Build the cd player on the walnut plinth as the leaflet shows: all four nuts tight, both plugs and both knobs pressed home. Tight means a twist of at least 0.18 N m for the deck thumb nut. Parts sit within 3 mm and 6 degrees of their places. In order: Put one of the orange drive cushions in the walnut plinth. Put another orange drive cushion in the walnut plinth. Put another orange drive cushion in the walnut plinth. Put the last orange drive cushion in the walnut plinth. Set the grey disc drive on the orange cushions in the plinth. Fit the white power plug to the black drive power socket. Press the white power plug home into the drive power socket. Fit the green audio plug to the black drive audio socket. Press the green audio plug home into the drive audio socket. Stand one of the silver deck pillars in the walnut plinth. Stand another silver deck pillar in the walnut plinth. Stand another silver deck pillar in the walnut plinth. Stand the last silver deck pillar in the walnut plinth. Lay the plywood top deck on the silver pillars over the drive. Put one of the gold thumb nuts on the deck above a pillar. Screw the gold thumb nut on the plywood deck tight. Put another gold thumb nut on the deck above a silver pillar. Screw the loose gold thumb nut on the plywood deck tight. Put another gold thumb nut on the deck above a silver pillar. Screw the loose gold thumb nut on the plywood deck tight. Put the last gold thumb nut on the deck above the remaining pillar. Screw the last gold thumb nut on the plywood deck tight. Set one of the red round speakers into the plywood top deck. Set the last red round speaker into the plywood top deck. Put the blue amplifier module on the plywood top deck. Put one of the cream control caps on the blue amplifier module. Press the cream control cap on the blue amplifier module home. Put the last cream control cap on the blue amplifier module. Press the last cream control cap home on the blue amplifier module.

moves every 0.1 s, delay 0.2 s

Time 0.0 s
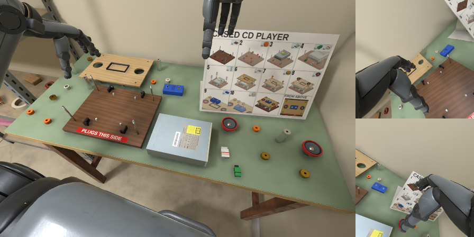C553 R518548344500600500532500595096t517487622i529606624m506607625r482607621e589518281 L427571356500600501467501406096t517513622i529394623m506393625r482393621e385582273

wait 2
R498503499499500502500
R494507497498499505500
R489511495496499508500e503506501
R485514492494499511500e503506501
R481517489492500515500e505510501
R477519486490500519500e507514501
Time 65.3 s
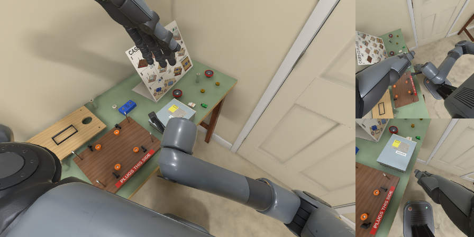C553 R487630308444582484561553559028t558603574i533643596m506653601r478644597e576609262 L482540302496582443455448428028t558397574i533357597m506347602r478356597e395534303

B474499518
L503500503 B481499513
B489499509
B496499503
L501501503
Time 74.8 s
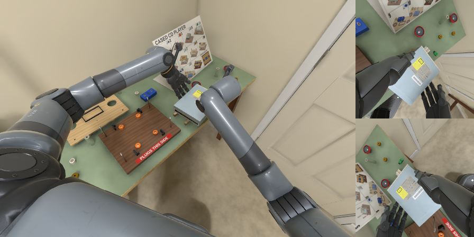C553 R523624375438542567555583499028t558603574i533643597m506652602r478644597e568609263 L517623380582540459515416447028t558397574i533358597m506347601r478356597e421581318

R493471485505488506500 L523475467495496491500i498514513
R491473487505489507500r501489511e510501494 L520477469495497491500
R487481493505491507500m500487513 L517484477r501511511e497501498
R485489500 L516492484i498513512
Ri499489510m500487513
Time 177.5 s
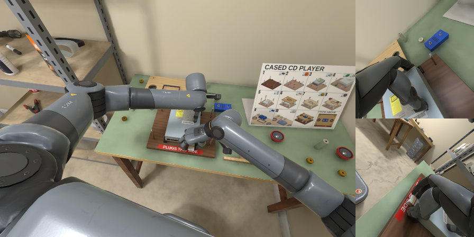C553 R513655330496599510400496502036t516521623i526574624m506574625r487540562e594602257 L521652373496596472486472405095t517509622i528402625m506393625r487460567e438580324

R498500492500501500500
R496500482500504500500
R501500478500505500500
R508501481500503500500
R514502489500502500500
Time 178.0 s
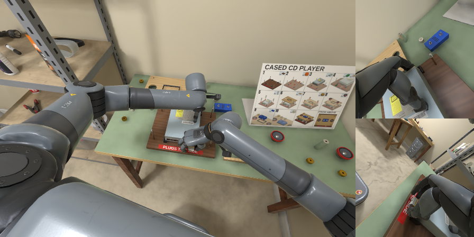C553 R512655326497599510400496505036t516521623i526573625m506573625r487540566e595603254 L521652373496596472486472405095t518509622i528402625m506393625r487460567e438580324

R516502496
R512501500
R506501500
hold
R500500500
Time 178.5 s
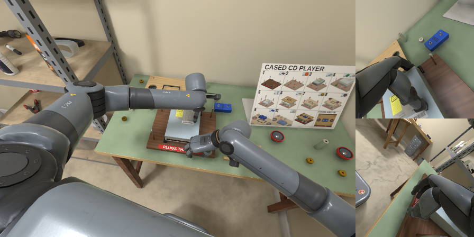C553 R519656321497599511400496508036t516521623i526573625m506573625r487540567e600602248 L521652373496596472486472405095t518509622i528402625m506393625r487460567e438580324

hold
hold
hold
L500501498
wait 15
R499499499
R499498499
R499499501 L500501497
R500499503
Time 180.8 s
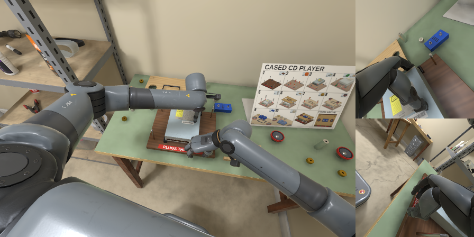C553 R519656321497599510400496508036t516521623i526573625m506573625r487540567e600602248 L521652373496596472486472405095t518509622i528402625m506393625r487460567e438580324

R501499504 L500502497
R501499505 L500502496
R501499506 L500502494
R502499507 L499502494
R502499508 L499502494
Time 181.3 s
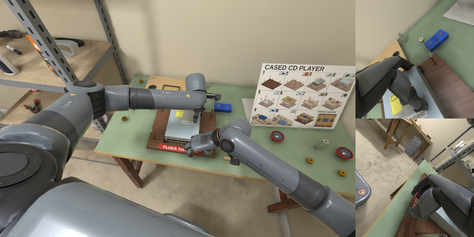C553 R519656322497599510400496508036t516521623i526573625m506573625r487540567e600602249 L521652373496596473486472405095t517508622i528401625m506393625r487460567e438580324

R502499509 L500502494
Rm500501500
L500502495
hold
R502498507m500499500
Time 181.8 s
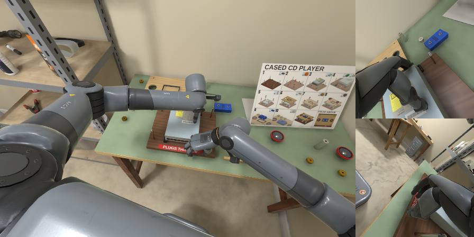C553 R519656323497600509400496507036t516521623i526573625m506574625r487540567e599602250 L520651372496596473486472405096t517508622i529396624m506393625r487460567e437580324

Rm500498500
hold
Rm500497500
hold
Rm500497499
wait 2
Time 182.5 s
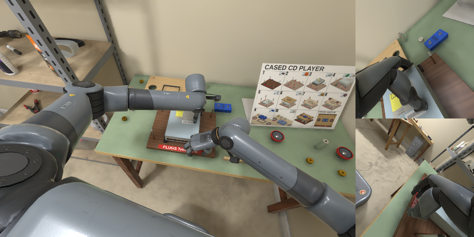C553 R519656323497600509400496507036t516520623i526573625m506574625r487540567e599602250 L520651372496596473486472405096t517508622i529396624m506393625r487460567e437580324

hold
hold
hold
Rm500497499 Lt501500500
hold
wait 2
